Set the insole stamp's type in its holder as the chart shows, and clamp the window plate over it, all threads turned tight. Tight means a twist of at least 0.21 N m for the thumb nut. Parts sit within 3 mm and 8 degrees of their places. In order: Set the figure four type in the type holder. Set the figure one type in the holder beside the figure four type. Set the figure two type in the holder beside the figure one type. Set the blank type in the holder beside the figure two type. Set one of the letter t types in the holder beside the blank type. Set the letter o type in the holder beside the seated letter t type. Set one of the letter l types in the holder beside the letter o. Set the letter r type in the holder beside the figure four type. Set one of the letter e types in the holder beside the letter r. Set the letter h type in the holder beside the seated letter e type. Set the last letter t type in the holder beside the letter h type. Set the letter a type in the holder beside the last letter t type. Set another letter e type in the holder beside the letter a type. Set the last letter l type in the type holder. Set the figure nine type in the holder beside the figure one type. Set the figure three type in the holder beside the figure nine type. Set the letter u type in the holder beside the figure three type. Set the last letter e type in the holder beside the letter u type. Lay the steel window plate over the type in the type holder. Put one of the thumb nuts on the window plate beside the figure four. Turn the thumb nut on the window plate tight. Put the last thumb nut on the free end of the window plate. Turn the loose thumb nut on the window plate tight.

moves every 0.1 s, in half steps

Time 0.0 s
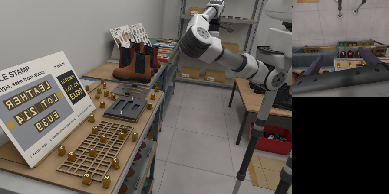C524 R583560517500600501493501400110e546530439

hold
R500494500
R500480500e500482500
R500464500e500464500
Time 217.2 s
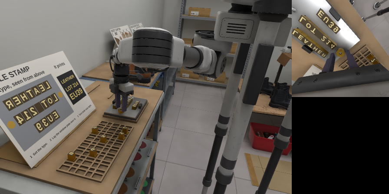C524 R479610459500600500575500434035e506525376

R500500500500388500500
R500500500500388500500
R500500500500390500500
R500500500500390500500e501492504
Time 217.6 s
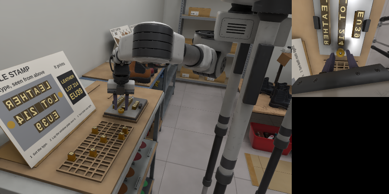C524 R479610459500600500599500512035e506522377

R500500500498388501500
R500500500498388501500
R500500500500390500500e500514494
R500500500500390500500e501528487
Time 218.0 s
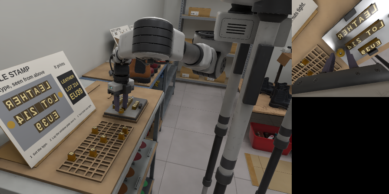C524 R479610459500600499566501575035e506522378

R500500500500388500500
R500500500498388501500e499496502
R500500500498388501500
R500500500500388500500
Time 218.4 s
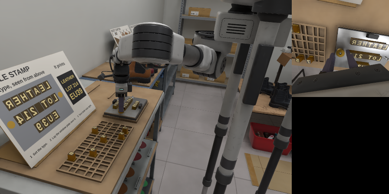C524 R480610459500600500488500599035e506523377

R500500500500390500500
R500502500500390500500
R500506500498388501500
R502512499498392501500
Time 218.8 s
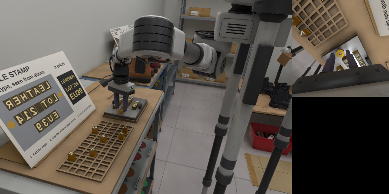C524 R479611459500600500413500549035e506519379

R500516500500412500500
R500514500500436500480
R500508500500466500500e496508501
hold
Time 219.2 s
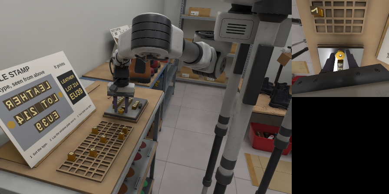C524 R480614459500600500400500502035e505519380

hold
R500500500500500500500
hold
hold
hold
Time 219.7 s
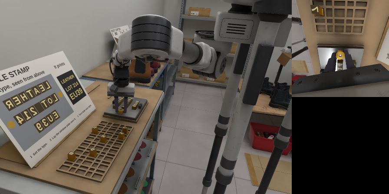C524 R480614459500600500400500501026e505519379

R500500500500524500500
R500500500500550500500
R500500500500578500500
R500500500500600500500
